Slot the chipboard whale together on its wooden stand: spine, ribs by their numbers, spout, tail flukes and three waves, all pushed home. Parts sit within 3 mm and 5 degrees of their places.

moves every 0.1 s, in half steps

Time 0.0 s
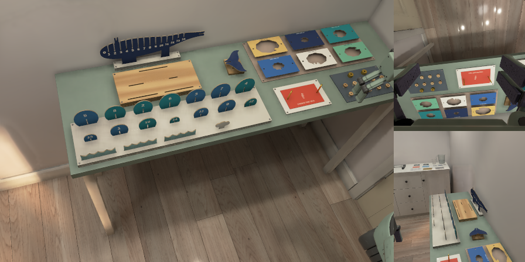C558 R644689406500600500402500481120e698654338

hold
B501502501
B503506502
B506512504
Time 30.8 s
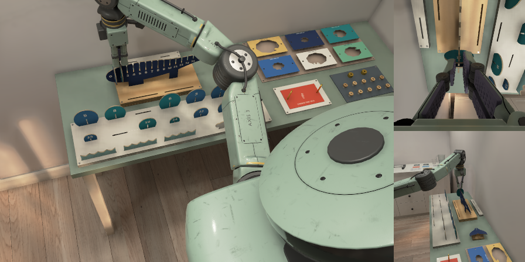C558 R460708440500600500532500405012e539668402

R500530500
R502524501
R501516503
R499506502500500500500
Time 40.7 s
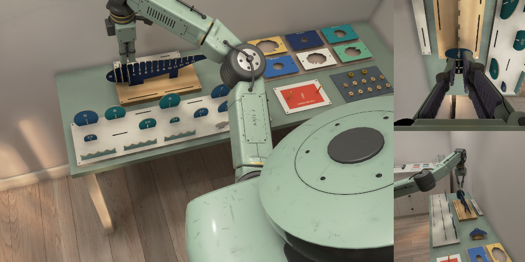C558 R465705441500600500532500405012e544665401

R600472504e590484494
R618490504e609498491
R625502504e614506486
R626512502e613512479
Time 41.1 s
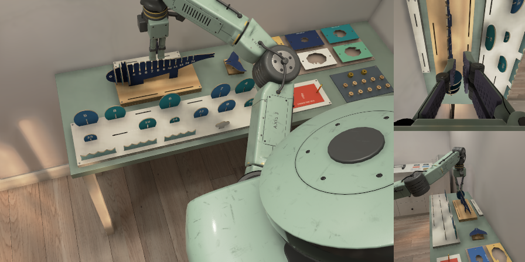C558 R490700442500600501532501405012e566664399

R625518504e605514475
R622520505e599512467
R625522504e597494455
R623524503e590494451
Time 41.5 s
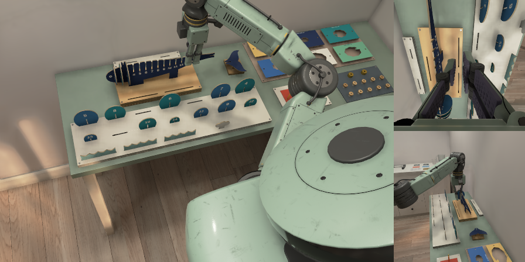C558 R517704443500600500532500405012e589665392

R623526503e586508451
R621530504e577520453
R623532503e574526451
R619534503e564524453
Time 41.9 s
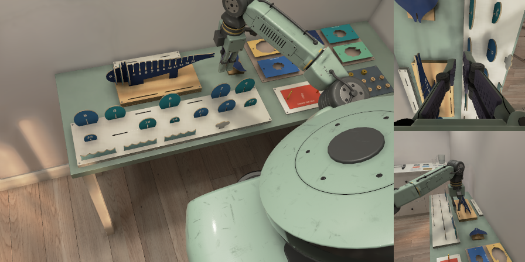C558 R544710443500600500532500405012e606669381

R606540502
R587544504
R549546502
R521546500
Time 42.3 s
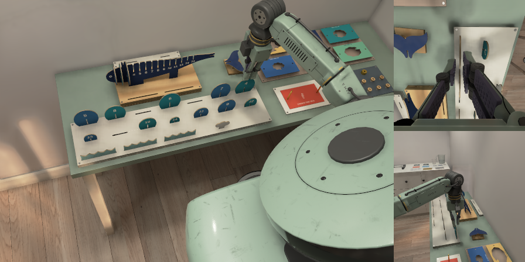C558 R561718444500600500532500405012e616675373

R502530501
Re500498500
hold
hold
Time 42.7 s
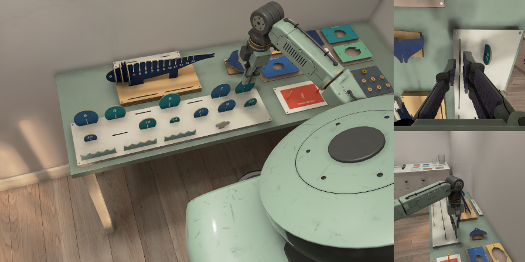C558 R562723444500600500532500405012e617676373

R498500499500500500488
hold
hold
hold
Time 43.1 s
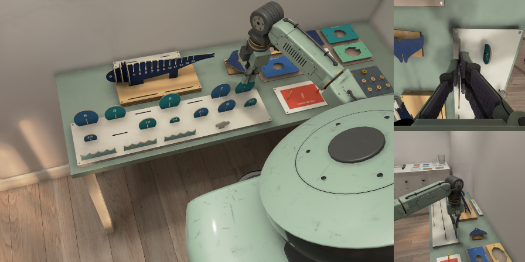C558 R562723444500600500532500405003e616676373

hold
hold
hold
hold
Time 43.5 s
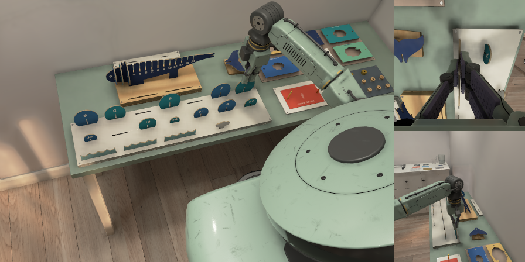C558 R562723444500600500532500405003e616676373

R500496500
R500480500
R500460500
R497436501500490500500
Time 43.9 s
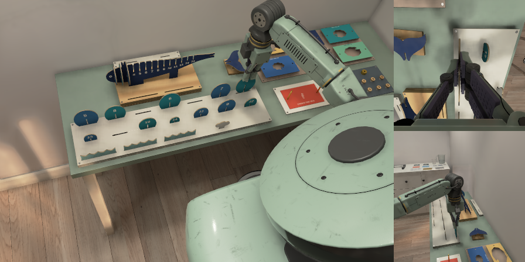C558 R562719444500600500532500405002e616675373

R488418501500476500500e482454504
R468406501500464500500e467426507
R446404498498456499500e456430515
R426414499498454499500e446450528
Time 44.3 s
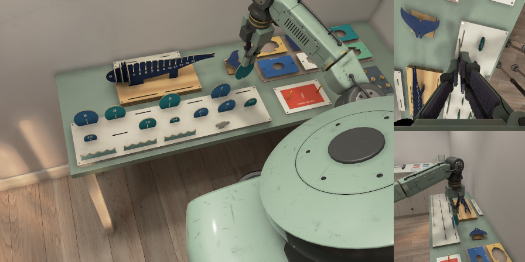C558 R556700444500600500554500416002e610662375

R407428500500452500500e436462538
R398442500500454500500e433474541
R394452498500454500500e427480543
R392462498500454500500e424484541
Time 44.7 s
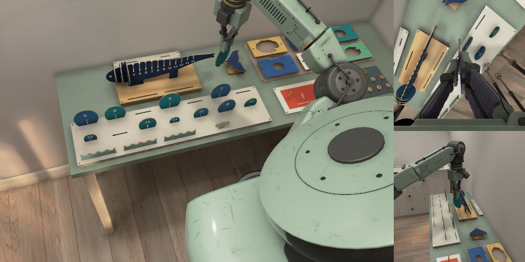C558 R535686444501600500579499439002e595656384

R386470500500452500500e416486541
R385478499500452500500e414490538
R385484499502454501500e411496534
R385490499502454501500e407500529
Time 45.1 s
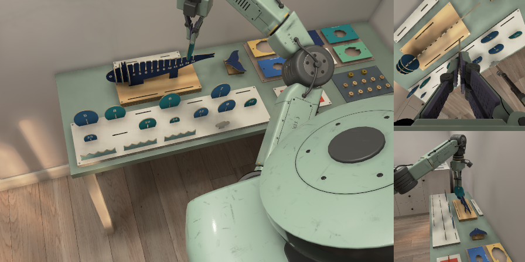C558 R509681443501600500596499471002e575653393

R385496499500454500500e404500523
R385504499500454500500e403504520
R386512500502456501500e406508515
R394524499502456501500e410514511
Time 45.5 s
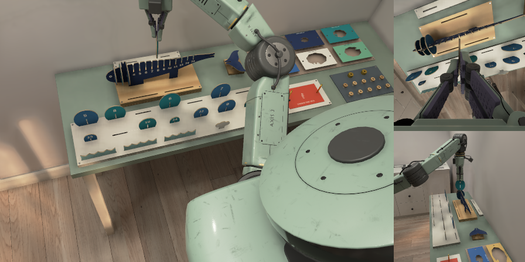C558 R485681443502600500600498505002e554654397

R402534500502458501500e421520507
R434544501502468501500
R463548501502478501500
R486534501499488502500
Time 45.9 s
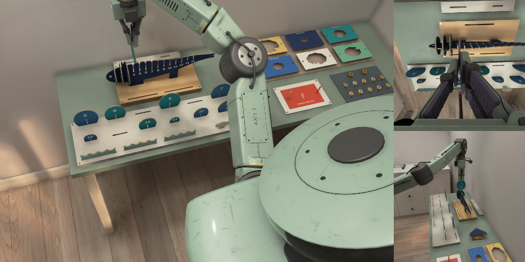C558 R469690443502600501595498530002e542659399

R497510501499496502500
hold
hold
R501512498
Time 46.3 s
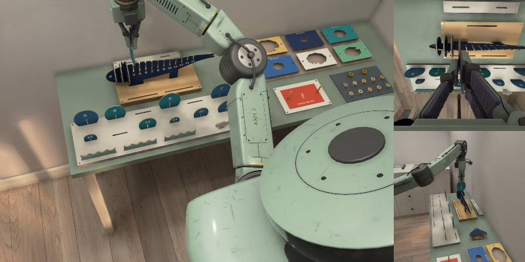C558 R469691443501600500595499532002e542660399

R502524496
R501534498
R501538498e513514505
R502544501
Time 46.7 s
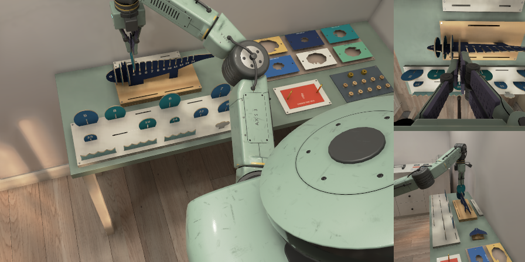C558 R469697442501600501595499532002e544663400

R502544501
R500538500
R500534500
R500538500
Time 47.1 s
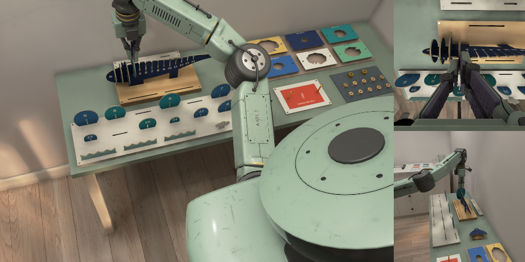C558 R469705442501600501595499532002e546666402

R502542501
R501528503
hold
R500504500
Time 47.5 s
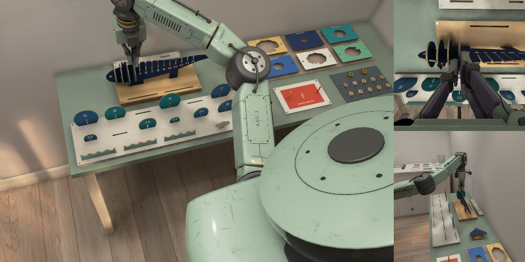C558 R469710443501600500595499532002e547669403

hold
R500504500500500500510
R500502500500500500506
Re501492498
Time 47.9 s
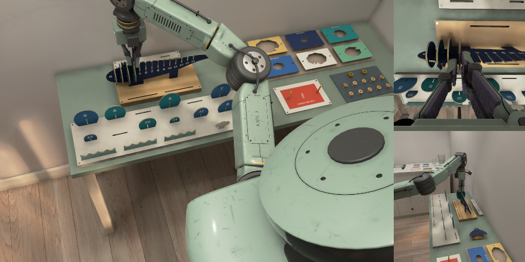C558 R469711443501600501595499532010e547670403

hold
R502496501501504498500
R500478500499516497500
R502462501500530496500
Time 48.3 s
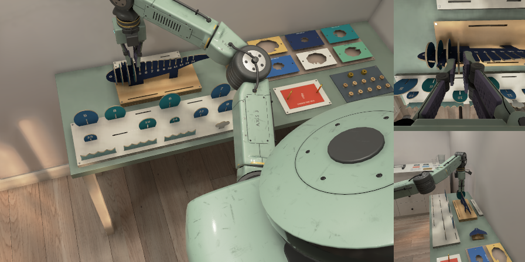C558 R469709443502600501596498527012e547668402

R511470501503536495500
R521494502504536493500
R517510502503524495500
R506516501
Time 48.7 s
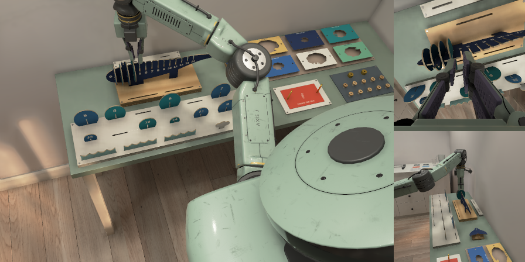C558 R472706443506600502600494503012e547665401

R500522500500500500500e506504501
R500526500
R500524500
R499520502
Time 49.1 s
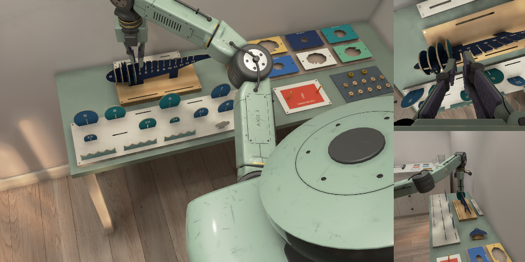C558 R472710443506600502600494503012e548667402

hold
hold
R500494500
R496480498500502500500
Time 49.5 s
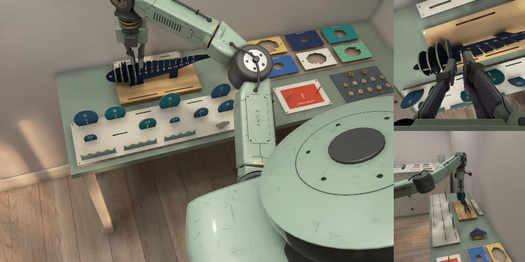C558 R472710443506600502600494503012e548667402

R481462481500520500500
R467456460501540503500e480472491
R451472444501552503500e475474491
R441492432501556503500e470484493
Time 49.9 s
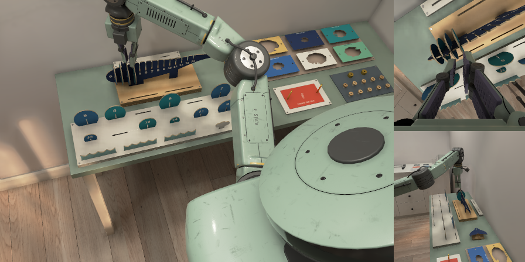C558 R466703436505600501598496479012e544662400

R437508427501558503500e468496496
R439516428501560503500e468498496
R439520428501560503500e466496495
R439526431501558503500e464498494
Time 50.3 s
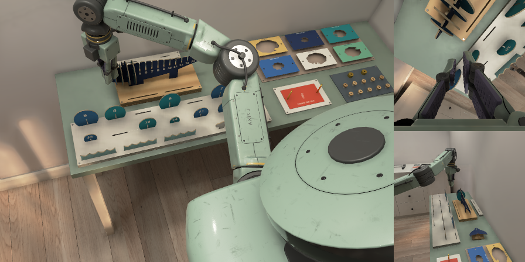C558 R452706420503600500579497439012e537661399

R440530434500558504500e464502494
R444536436500558504500e464504494
R448544440501558503500e466508495
R455552449501554503500e470512497
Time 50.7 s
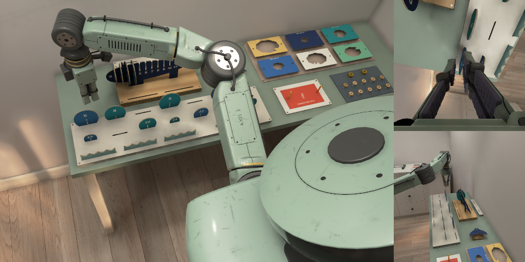C558 R440714406501600500547500412012e529662398

R474554468499536502500e486516501
R492546489499516502500
R500528500
hold
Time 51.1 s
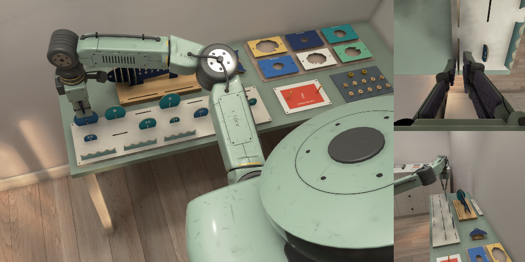C558 R437723402501600500531500405012e527665398

hold
R500498500
R500500500500500500488
hold
hold
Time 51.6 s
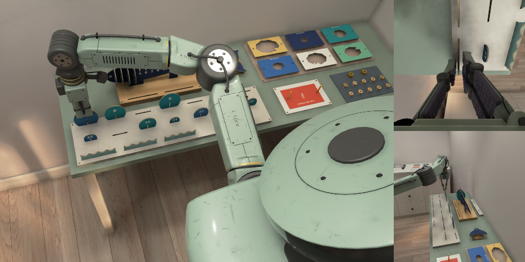C558 R437723402500600500531500405008e527665399

hold
R500496500
R500480500
R501460503500496500500
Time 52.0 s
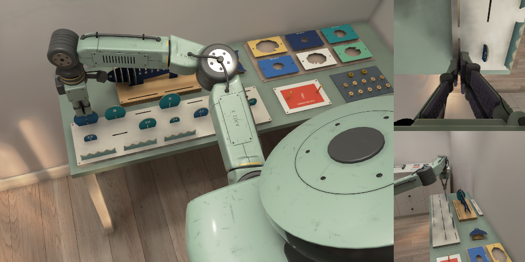C558 R437722402500600500531500405003e527665398

R507440508500482500500
R515430515500468500500e508472493
R527432530500456500500e516474495
R538438543500446500500e525482500
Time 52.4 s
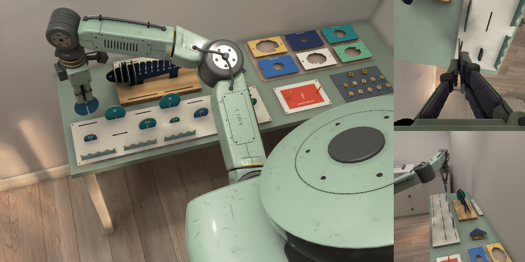C558 R439709405500600500547500412002e529660397

R545448551498444499500e529490502
R548450555500442500500e526490503
R547454552501442498500e527494501
R549456556501442498500e524494502
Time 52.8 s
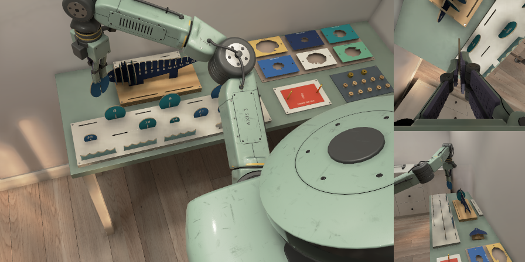C558 R450697417500600500582500443002e535658398

R552460560501442498500e522494501
R552464560500442500500e522494501
R554466561500440500500e520496501
R555472562501442498500e518498501
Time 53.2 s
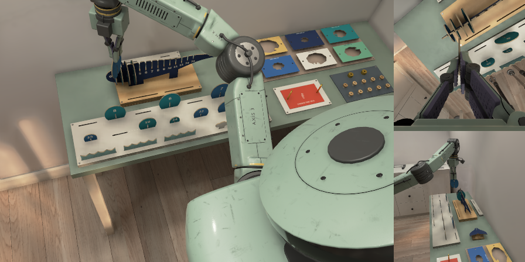C558 R461688430500600500598500483002e540657398

R555482562501442498500e517500502
R554494561501444498500e519504503
R543516551500452500500e521514507
R527534530500462500500
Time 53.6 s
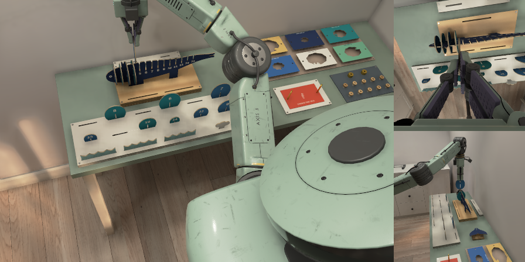C558 R471686441501600500598499519002e544658399

R514526517503478499500
R504510505
R500500500500500500500
hold
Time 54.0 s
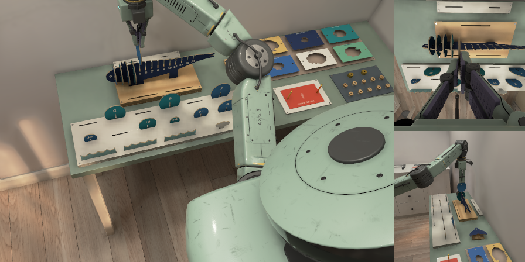C558 R474691444501600501595499532002e546660400

hold
R499510497
R499522497
R500536500
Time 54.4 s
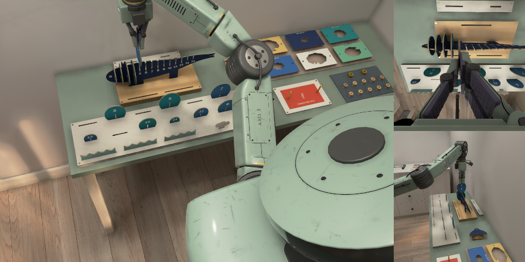C558 R474692444501600500595499531002e546662400

R499542502
R499544502
R498542499e512516504
R500540500e512514504
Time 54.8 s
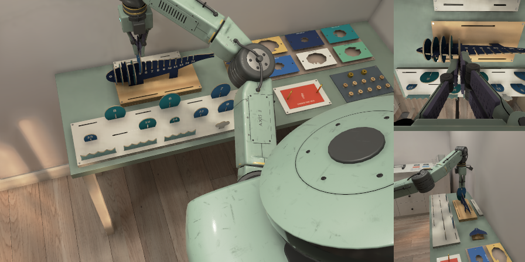C558 R474700444501600500595499531002e549666402

R500536500e509514505
R500538500
R500538500
R500526500
